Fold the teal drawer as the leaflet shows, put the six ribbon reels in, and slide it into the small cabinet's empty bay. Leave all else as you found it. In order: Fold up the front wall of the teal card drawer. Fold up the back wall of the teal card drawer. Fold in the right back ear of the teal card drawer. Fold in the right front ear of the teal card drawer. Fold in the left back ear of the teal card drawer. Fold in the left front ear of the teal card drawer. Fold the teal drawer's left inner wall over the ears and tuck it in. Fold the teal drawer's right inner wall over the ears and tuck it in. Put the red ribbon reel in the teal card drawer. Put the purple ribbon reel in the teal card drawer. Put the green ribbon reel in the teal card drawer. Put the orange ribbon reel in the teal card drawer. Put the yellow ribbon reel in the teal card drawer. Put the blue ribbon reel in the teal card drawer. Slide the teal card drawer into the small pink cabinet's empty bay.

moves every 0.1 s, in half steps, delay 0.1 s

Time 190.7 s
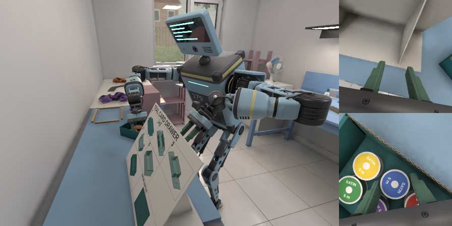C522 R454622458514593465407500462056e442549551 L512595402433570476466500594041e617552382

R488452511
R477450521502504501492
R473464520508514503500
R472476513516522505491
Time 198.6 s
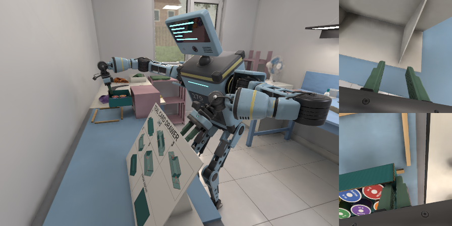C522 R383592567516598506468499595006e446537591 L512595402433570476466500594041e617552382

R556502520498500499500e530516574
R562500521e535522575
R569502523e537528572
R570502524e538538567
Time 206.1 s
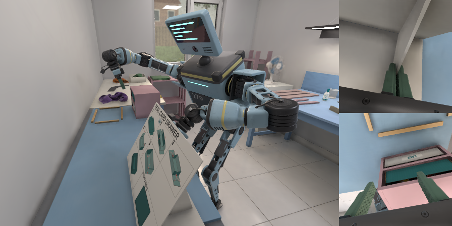C522 R416570531528596510468500595080e447529587 L489609404433571478469500595002e592557380

L516500541500504500500
L514500540500504500500
L513500532500504500500
L509500523500504500500e497498501
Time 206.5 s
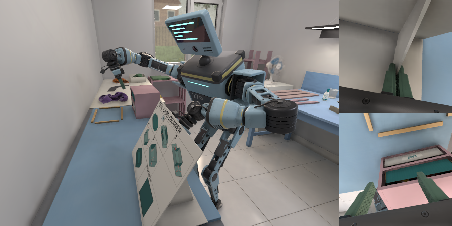C522 R416570531528596510468500595080e447529587 L492609412432571480472500596002e591558380

L506500513e497494501
hold
hold
hold
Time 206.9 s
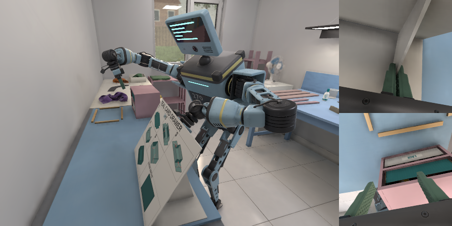C522 R416570531528596510468500595080e447529587 L493609415432571481473500596002e591557380

hold
hold
hold
L503500499
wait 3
L500500500500500500520
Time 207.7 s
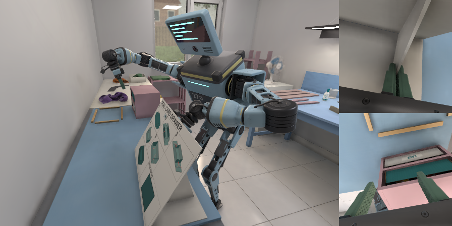C522 R416570531528596510468500595080e447529587 L494609415432571481473500596002e592557380

hold
hold
hold
L506494502500500500515
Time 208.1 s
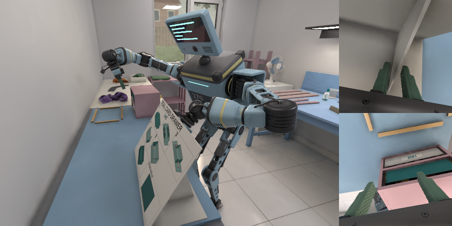C522 R416570531528596510468500595080e447529587 L494609415432571481473500596022e592557380

L518480505
L535466513499500497524
L551456524501500491500
L559454534506500483522
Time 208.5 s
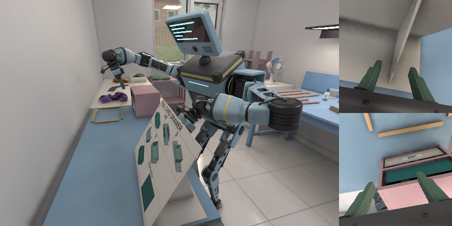C522 R416570531528596510468500595080e447529587 L499604417433572481473500596059e595555380

L561462542509500472500e499454502
L552470541507500471506e487454501
L539478532505500477500
L523488520504500486500
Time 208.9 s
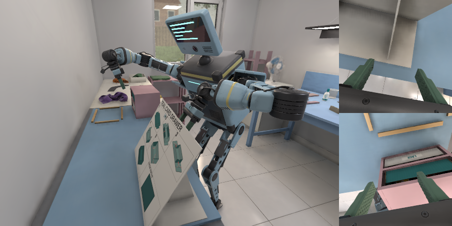C522 R416570531528596510468500595080e447529587 L511596425447583485473500596080e596547380

hold
hold
L500500500
hold
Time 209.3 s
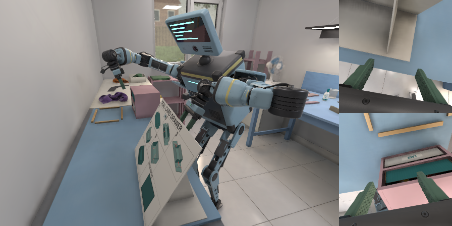C522 R416570531528596510468500595080e447528587 L513595427451586486473500596080e595545380

hold
hold
hold
hold
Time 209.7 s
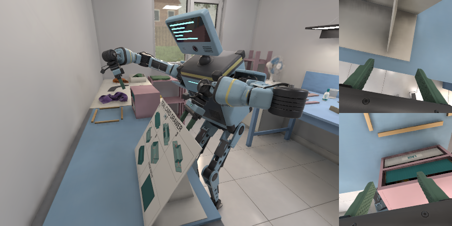C522 R416570531528596510468500595080e447528587 L514595427451586486473500596080e595545380

hold
hold
hold
hold
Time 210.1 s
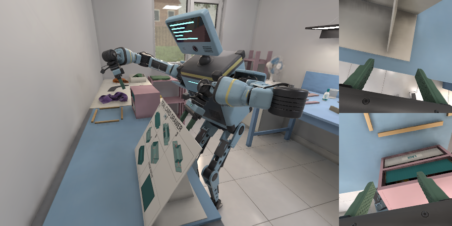C522 R416570531528596510468500595080e447528587 L514595427451586486473500596080e595545380

done
